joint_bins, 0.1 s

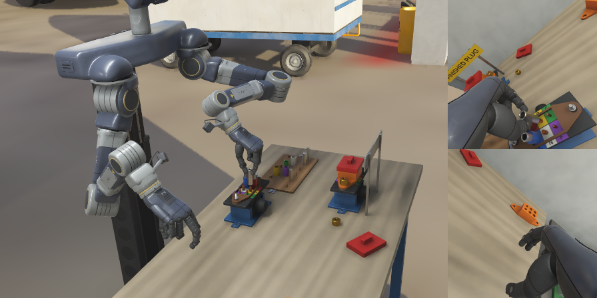R joints 90 25 -51 116 40 -95 -20, 383 -392 1007, 0 0 -100, 100 1 0, 69, tips 15 5 125, 24 88 126, 6 89 126, -10 40 66, -21 39 60. L joints 17 71 -97 118 33 -100 99, 383 8 1006, 1 0 -100, -100 -1 -1, 3, tips 15 -33 124, 16 -57 126, 6 -45 63, -10 -43 56, -22 -42 51. Torso joints 666. Base. Camera 992 -1176 1668, -47 79 -40, 87 48 -7

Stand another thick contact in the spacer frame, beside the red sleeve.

128 128 128 128 128 128 128 184 128 128 128 128 128 128 128 128 128 128 128 128 128 128 128 128 128 128 128 128 128 128 0 127 131 129 127 125 129 128 128 129 128 128 128 128 128 128 128 128 128 128
